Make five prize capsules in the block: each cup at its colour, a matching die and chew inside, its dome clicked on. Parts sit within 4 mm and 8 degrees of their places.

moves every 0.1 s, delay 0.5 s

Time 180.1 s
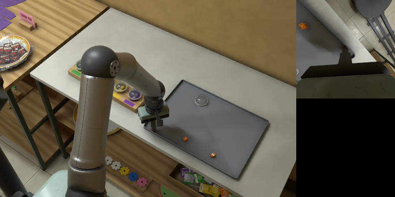C551 R509790449500600500405500469000e472659408

R503503512
R503503512
R502502512
R501500508
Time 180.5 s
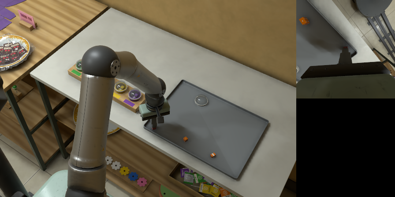C551 R510790453500600500405500469000e472661411

R501496501500500500525
R501486492
R501477485
R501483488
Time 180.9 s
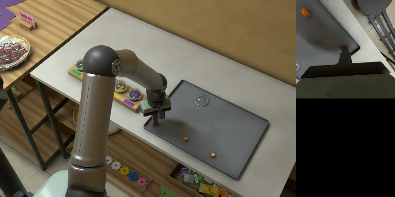C551 R511790458500600500405500469000e472663413

R500494496
Re497501501
hold
hold
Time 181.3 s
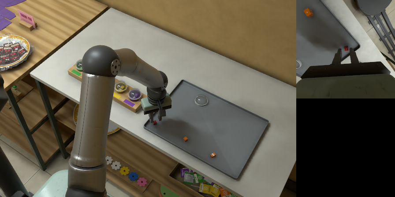C551 R511784456500600500405500469025e471659409

hold
hold
R500507501500498500500
R500514501500496500500
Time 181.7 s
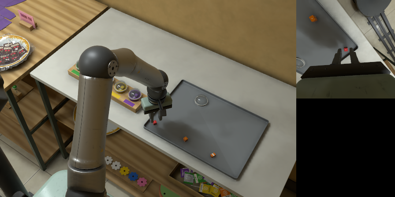C551 R511783455500600500405500469025e470659408

R500517501500496500500
R500515500
R500511500
R500506500
hold
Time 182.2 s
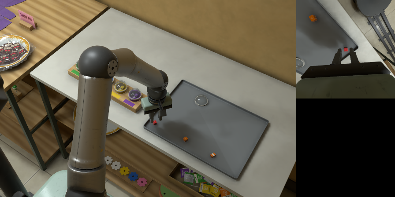C551 R511785455500600500406500467025e471660409

hold
R500500500500500500482
hold
hold
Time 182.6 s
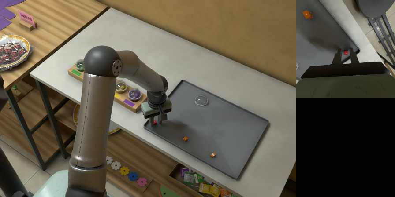C551 R511790455500600500406500465025e473662412

hold
hold
hold
R500494500500500500504
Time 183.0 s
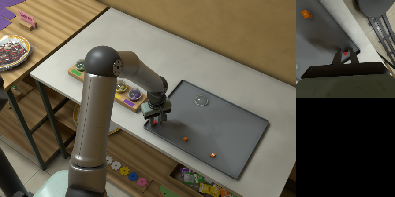C551 R511791455500600500406500465013e473662412

R499487501500501500500
R494479505500504500500
R488473511500506500500
R480472520500509500500
R473475527500512500500e476497499
R468479531500512500500e475501504
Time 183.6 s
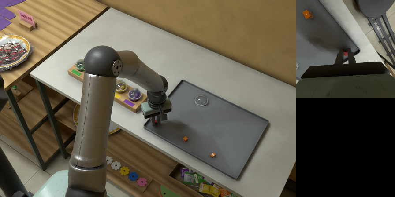C551 R511788455500600500406500465013e472661410

R466482532500512500500e477503505
R466485533500512500500e479506507
R466488534500512500500e480508509
R465490534500513500500e481510511
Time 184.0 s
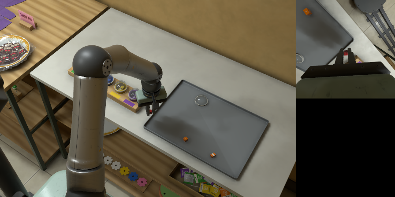C551 R505778462500600500403500476013e467658407

R465491534500513501500e481512512
R465493534500512501500
R465495534501512500500
R465497534501512500500
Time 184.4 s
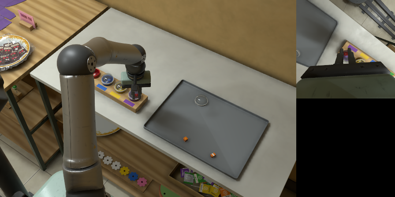C551 R488769478500600500400500497013e454660411

R464498534500512500500
R465501535500512500500
R464504534500512500500
R465508534501512500500
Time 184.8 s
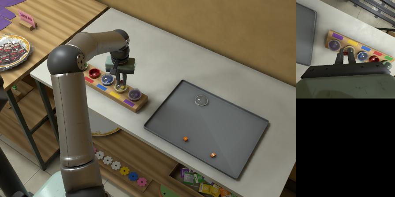C551 R472766493500600500401500516013e446666416

R467513533501512500500e486534520
R472519527500513501500e488536519
R479524520500512501500e493532516
R488522512501510500500
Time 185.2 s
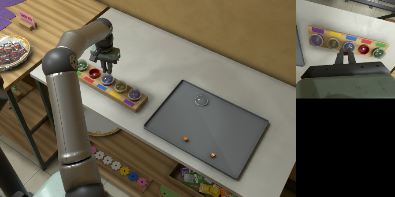C551 R456766508500600499406501534013e439677425

R495516506501508500500
R498508502
R500503500
hold
